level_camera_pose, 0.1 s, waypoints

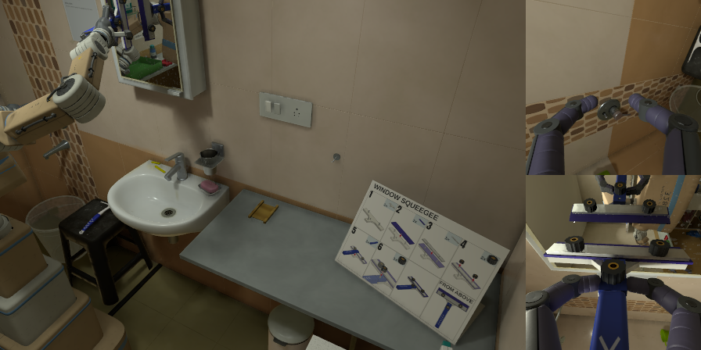R -503 346 1406, -3 -6 100, -1 100 6, 23, tips 0 -20 131, 0 20 131. L -1001 794 1586, 29 53 80, -10 85 -52, 35, tips 0 26 146, 0 -26 147. Base. Camera 1076, 0 57 82, 100 1 0
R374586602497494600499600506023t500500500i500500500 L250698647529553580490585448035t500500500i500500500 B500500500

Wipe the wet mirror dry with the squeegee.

R369588605497494600499600506009t500520486i500470479
